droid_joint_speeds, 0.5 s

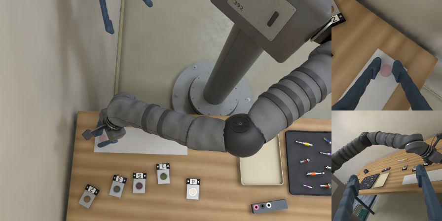R joints 1 26 36 129 -98 110 -51, 361 -245 302, 28 96 -7, 87 -29 -39, 124. L joints 92 -1 -118 70 -122 57 51, 667 -97 40, 46 -15 -87, -31 -95 0, 26. Camera 599 152 1013, -17 -16 -97, -73 69 1

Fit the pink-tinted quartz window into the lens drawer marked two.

[0.00, 0.00, 0.00, 0.00, 0.00, 0.00, 0.00, 0.00, -0.11, 0.11, 0.02, -0.32, -0.16, -0.25, 0.05, 0.82]
